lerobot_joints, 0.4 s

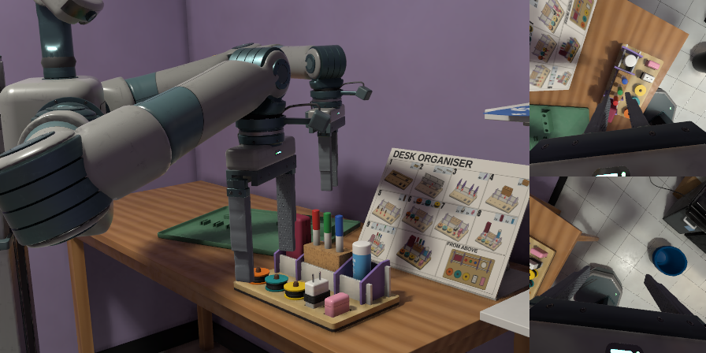R joints 88 93 -67 132 -76 105 -100, 349 -481 971, 0 0 -100, -63 -78 0, 128. L joints 103 12 -93 90 102 -90 45, 593 -27 968, 1 0 -100, -55 -84 -1, 35. Torso joints 610. Base. Camera 158 -1353 1269, 21 96 -20, 97 -22 -4
{"right_j1.pos": 87.8, "right_j2.pos": 92.6, "right_j3.pos": -67.2, "right_j4.pos": 132.3, "right_j5.pos": -76.1, "right_j6.pos": 104.8, "right_j7.pos": -99.6, "right_grip.pos": 100, "left_j1.pos": 103.1, "left_j2.pos": 12.1, "left_j3.pos": -92.6, "left_j4.pos": 90.2, "left_j5.pos": 102.2, "left_j6.pos": -90.0, "left_j7.pos": 44.5, "left_grip.pos": 28, "t1.pos": 610.0, "forward.pos": 0.0, "left.pos": 0.0, "turn_left.pos": 0.0}

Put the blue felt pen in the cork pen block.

{"right_j1.pos": 87.8, "right_j2.pos": 92.6, "right_j3.pos": -67.2, "right_j4.pos": 132.2, "right_j5.pos": -76.2, "right_j6.pos": 104.8, "right_j7.pos": -99.8, "right_grip.pos": 100, "left_j1.pos": 106.6, "left_j2.pos": 22.7, "left_j3.pos": -90.7, "left_j4.pos": 99.4, "left_j5.pos": 105.8, "left_j6.pos": -93.2, "left_j7.pos": 43.8, "left_grip.pos": 28, "t1.pos": 609.5, "forward.pos": 0.0, "left.pos": 0.1, "turn_left.pos": 0.0}
